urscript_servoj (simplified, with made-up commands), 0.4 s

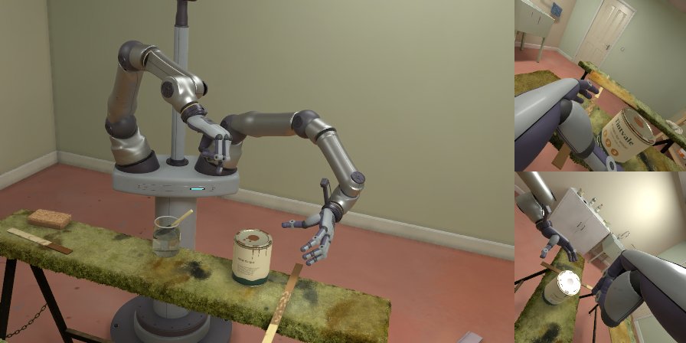R joints -37 42 77 -23 22 -7, 621 112 293, 30 6 -95, 60 77 24, 0, tips 23 48 88, 22 52 137, 5 36 98, -11 31 89. L joints 29 55 56 68 57 -38, 671 331 110, 17 -92 -36, -98 -18 0, 106, tips 17 27 127, 30 -129 129, 5 -130 129, -19 -130 125. Camera 1889 15 805, -92 15 -37, 12 99 9
right: servoj([-0.6416, 0.7384, 1.3364, -0.3938, 0.3891, -0.1232])
right: rq_move(255)
right: set_thumb([0.023, 0.048, 0.088])
right: set_index([0.022, 0.052, 0.137])
right: set_middle([0.005, 0.036, 0.098])
right: set_ring([-0.011, 0.031, 0.089])
left: servoj([0.5068, 0.9640, 0.9775, 1.1953, 0.9908, -0.6593])
left: rq_move(0)
left: set_thumb([0.017, 0.027, 0.127])
left: set_index([0.030, -0.129, 0.129])
left: set_middle([0.005, -0.130, 0.129])
left: set_ring([-0.019, -0.130, 0.125])

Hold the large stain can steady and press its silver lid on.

right: servoj([-0.6417, 0.7392, 1.3354, -0.3944, 0.3897, -0.1233])
right: set_thumb([0.023, 0.049, 0.089])
right: set_index([0.023, 0.052, 0.137])
left: servoj([0.5153, 0.9514, 0.9615, 1.1772, 1.0097, -0.6303])
left: set_middle([0.005, -0.129, 0.130])
